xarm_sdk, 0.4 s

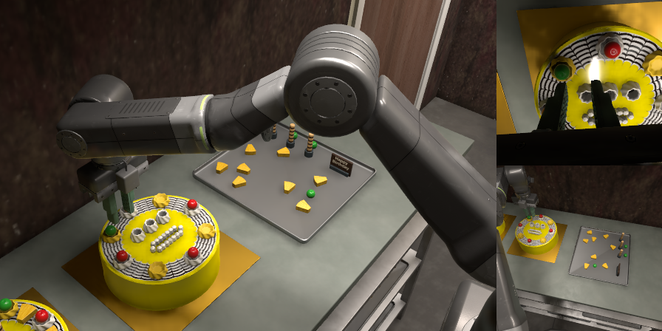R 731 147 136, 0 0 -100, -11 -99 0, 25. Base. Camera 206 617 813, 38 -67 -64, -85 -52 3
arm.set_servo_cartesian([730.7, 146.9, 136.1, 179.8, -0.1, -6.6])
arm.set_gripper_position(190)
base.move(0.0, 0.0, 0.0)

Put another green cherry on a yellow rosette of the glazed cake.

arm.set_servo_cartesian([679.3, 61.8, 146.9, 179.7, 0.0, -6.6])
arm.set_gripper_position(213)
